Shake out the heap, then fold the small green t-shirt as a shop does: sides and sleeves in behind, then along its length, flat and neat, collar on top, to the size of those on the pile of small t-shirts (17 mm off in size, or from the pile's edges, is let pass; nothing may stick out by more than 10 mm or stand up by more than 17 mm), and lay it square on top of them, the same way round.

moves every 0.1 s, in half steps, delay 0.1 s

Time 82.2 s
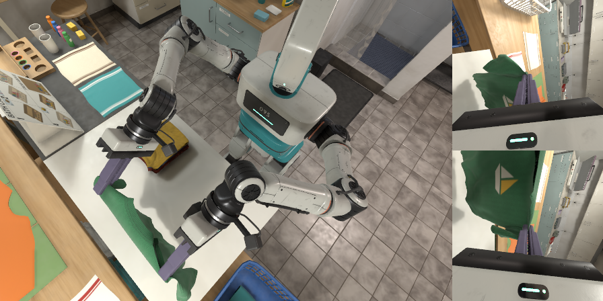C564 R430644290443558442459419458003e474618403 L475640246443559442457419461002e581636287

R492550489 L492544489
R505550503500500498500 L507548503
R515544516502500498500e495492519 L517544516502500498500
R520538521502500498500e499490520 L522540523
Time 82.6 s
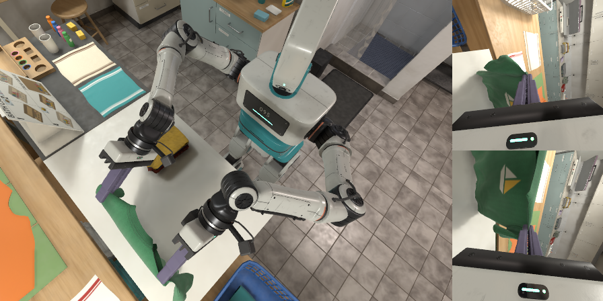C564 R429654289443558442459419458003e472621402 L475649245443558442457418461002e581640284

R520540521504500497500 L522540523504500497500e527504490
R519542519503500495500 L521542521505500495500e523506490
R520542521503500495500 L521542521e519510489
R524546527504500497500 L527546528503500495500
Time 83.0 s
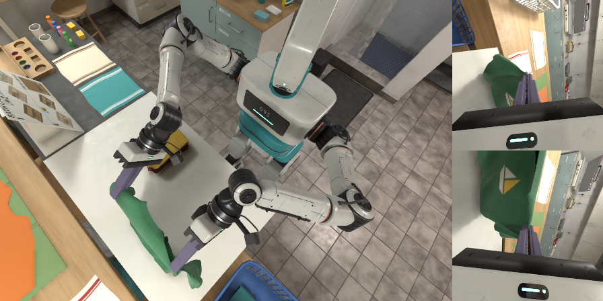C564 R434663293445561443458421457003e471619406 L479658250444560443455420459002e587642282

R529550530504500497500 L531552532503500495500
R531552532505500495500 L534552533504500497500
R532552534e482510517 L534554533506500497500
R532552534504500497500e480512515 L534554533505500495500
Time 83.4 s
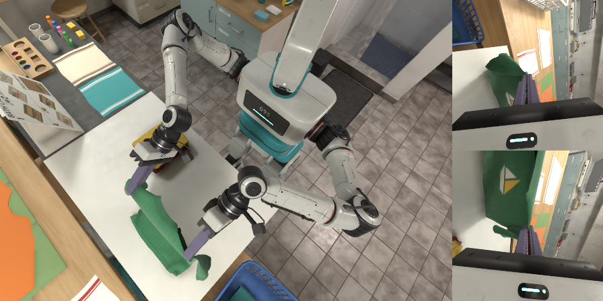C564 R440674300446564445456423454003e470618411 L486669257445563444454422458002e593646279

R532554534503500495500 L532554535503500495500
R532552534503500495500 L534554535503500495500
R533552531506500497500 L536554533505498495500
R532552534507502495500 L534552533505500495500
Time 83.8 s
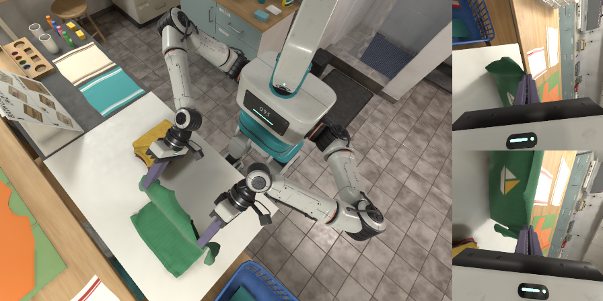C564 R447685307448566446454425453003e467620414 L494682264447566446452425455002e599650277

R532552534507502493500 L534552535507500493500e516506498
R532550535507500493500 L534554535507500493500
R534550535507500493500 L534552535507500493500
R534550533507500495500e500500498 L534552535507500493500
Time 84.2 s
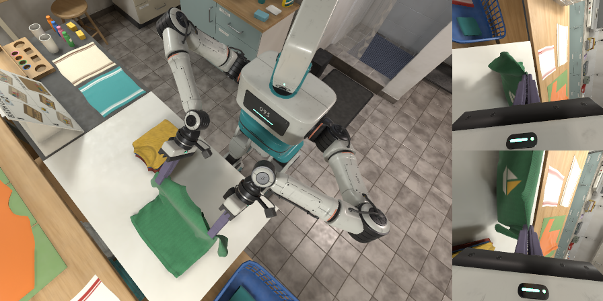C564 R454697315451571449451429449003e466620415 L501693272450570449449429452002e603653276

R534550533507500495500e502500498 L534552535507500493500
R534548533507500493500e497504496 L536552535507500493500
R534550535507500493500e495506495 L536552535507500493500
R534550535507500493500e497506492 L534552535507500493500
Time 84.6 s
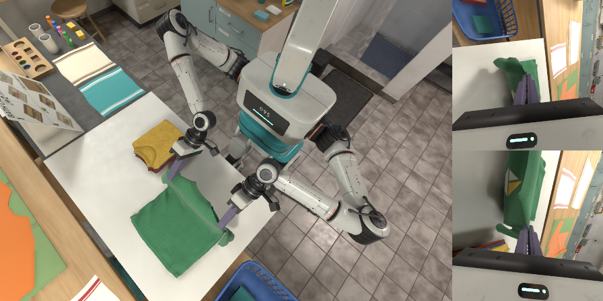C564 R462707322454575453447434446003e466621415 L509705280454575453445434449002e605656275

R534550535509500493500e496508490 L534552535509500491500e501528494
R532548534511500490500e495510491 L534548533511500490500e497542492
R529544530511500490500e495510493 L531546532510500488500e497548494
R529542530512500488500e495510493 L531546532510500488500e495548495
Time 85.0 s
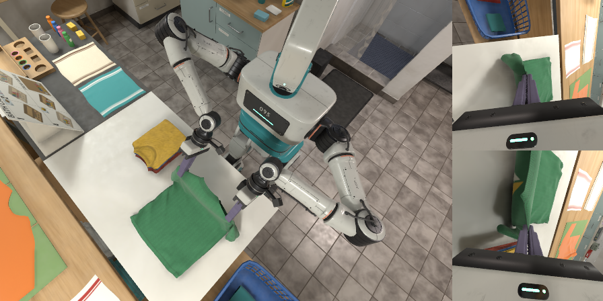C564 R469718330459581458444441442003e465622413 L517716288459581458441441445002e606662273

R531544532512500488500 L532546534512500488500e497550496
R531542532512500488500 L531546532512498488500e498552498
R529542530512500488500 L531546532512500488500e500552500
R529542530512500488500 L531544532510500488500e498554502
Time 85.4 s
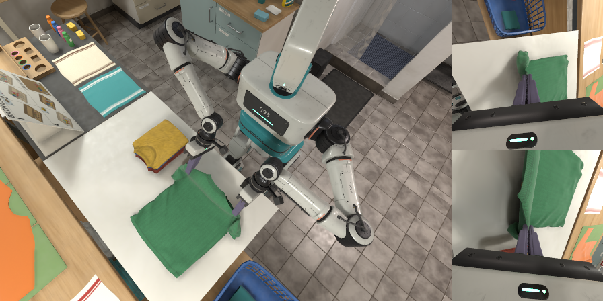C564 R476728336466588466439452437003e464625411 L523726295466587465437451440002e606674273

R531542532511500490500 L531544532510500488500e499552504
R534542535512500488500 L534546537512500488500e501554506
R536540537514500488500 L538546539514500488500e502558512
R538540539514500488500 L539546540514500486500e504560512
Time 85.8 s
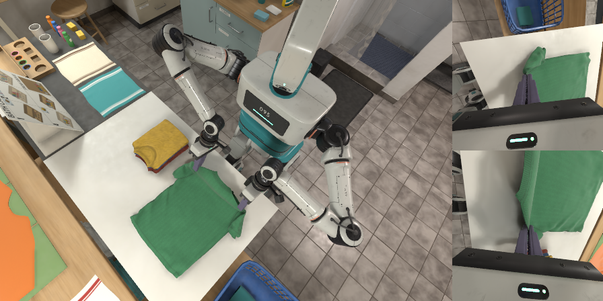C564 R483737344474593474435463433003e462628408 L531736302474593473433463436002e606685274

R536538537512500488500 L536542537512500488500e500554516
R520524523 L522524523507500493500e504534510
R505506507502500498500 L507508509
hold
